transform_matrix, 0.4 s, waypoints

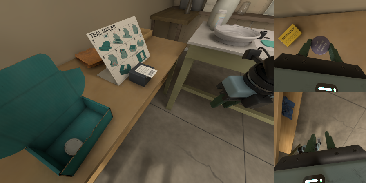R 419 -274 162, 21 0 -98, 0 -100 0, 30. L 527 679 94, 27 21 -94, 62 -78 0, 55. Base. Head 0 48. Camera 226 0 437, 67 0 -74, 0 -100 0
right matrix: 0.978 -0.002 0.206 0.419 -0.002 -1.000 0.001 -0.274 0.206 -0.001 -0.978 0.162; gripper: 0.030
left matrix: 0.735 0.622 0.271 0.527 0.586 -0.783 0.209 0.679 0.342 0.005 -0.940 0.094; gripper: 0.055
base: 0.000 0.000 0.000
head: 0.001 0.836

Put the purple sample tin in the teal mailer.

right matrix: 0.978 -0.002 0.206 0.420 -0.002 -1.000 0.001 -0.274 0.206 -0.001 -0.978 0.161
left matrix: 0.735 0.622 0.270 0.527 0.585 -0.783 0.210 0.679 0.342 0.004 -0.940 0.095; gripper: 0.053
base: -0.002 0.000 0.003
